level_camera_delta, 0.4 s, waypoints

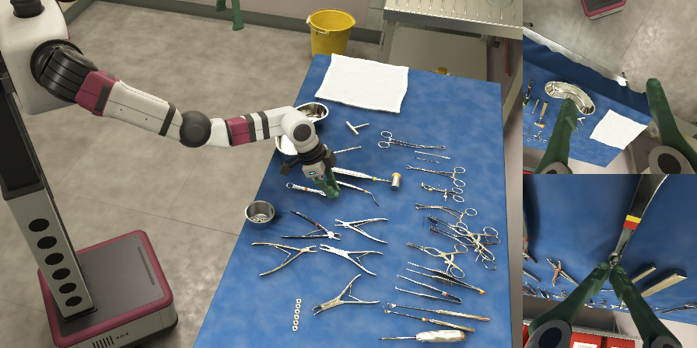R 188 976 920, 47 87 -14, 29 0 96, 1. L -82 690 1289, 0 100 0, -44 0 90, 100. Camera 997, 0 71 71, 100 -1 0

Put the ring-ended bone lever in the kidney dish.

R495453519500490503499 L500500500
